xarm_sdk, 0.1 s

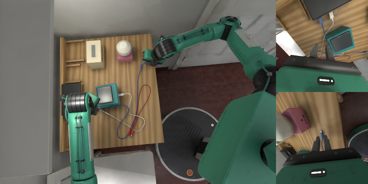R 566 -207 54, 37 19 -91, -81 -41 -41, 15. L 646 155 159, 0 0 -100, 2 -100 0, 25. Base. Camera 415 134 977, 11 -19 -98, -87 -50 0
right.set_servo_cartesian([565.6, -206.8, 53.7, -155.5, -0.1, -63.3])
right.set_gripper_position(116)
left.set_servo_cartesian([645.6, 154.5, 158.6, 179.8, -0.3, 1.2])
left.set_gripper_position(193)
base.move(0.0, 0.0, 0.0)

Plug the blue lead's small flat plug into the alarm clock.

right.set_servo_cartesian([565.8, -206.5, 53.5, -155.3, -0.2, -63.8])
left.set_servo_cartesian([645.6, 154.7, 158.6, 179.8, -0.3, 1.2])
